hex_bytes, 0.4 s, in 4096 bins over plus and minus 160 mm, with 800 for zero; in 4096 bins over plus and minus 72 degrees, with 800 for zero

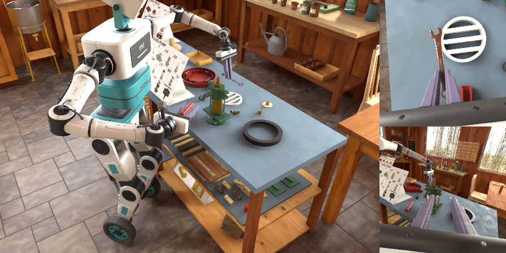R -5 700 1087, 46 14 88, 89 0 -46, 40. L 227 941 1806, 14 98 -15, -77 1 -64, 12. Base. Camera 1037, -1 59 81, 100 1 0

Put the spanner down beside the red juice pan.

800800800800800800B0363C60FA378718535BDFFF800800800
